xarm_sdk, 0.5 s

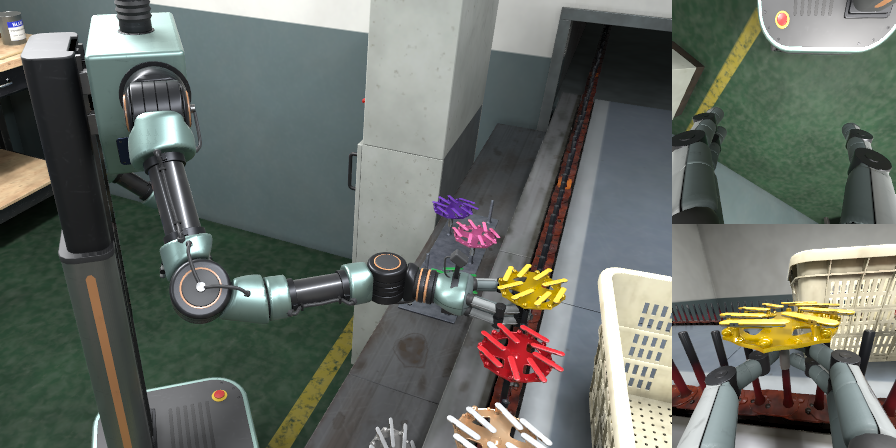R 612 -611 1081, 84 -54 0, -54 -84 0, 8, tips 0 -13 145, 12 12 146, -12 12 146. L 99 302 619, 10 7 -99, -99 3 -10, 126, tips 0 75 146, 12 -74 147, -12 -74 147. Base. Camera 68 -1285 1714, 26 82 -52, 96 -29 3
right.set_servo_cartesian([611.9, -610.5, 1080.8, -136.9, -89.8, -76.1])
right.set_gripper_position(51)
right.move_thumb(0.0, -12.6, 145.1)
right.move_index(11.5, 12.0, 146.5)
right.move_middle(-11.5, 12.2, 146.4)
left.set_servo_cartesian([99.3, 301.5, 619.1, -174.4, 4.4, -91.4])
left.set_gripper_position(850)
left.move_thumb(0.0, 74.8, 145.6)
left.move_index(11.5, -73.6, 146.7)
left.move_middle(-11.5, -73.6, 146.7)
base.move(0.0, 0.0, 0.0)

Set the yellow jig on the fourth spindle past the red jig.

right.set_servo_cartesian([612.2, -610.4, 1079.6, -133.7, -89.8, -79.3])
right.set_gripper_position(99)
right.move_thumb(0.0, -16.6, 145.5)
right.move_index(11.5, 16.0, 146.8)
right.move_middle(-11.5, 16.5, 146.9)
left.set_servo_cartesian([99.2, 301.6, 619.1, -174.4, 4.4, -91.4])
base.move(0.0, 0.1, 0.0)
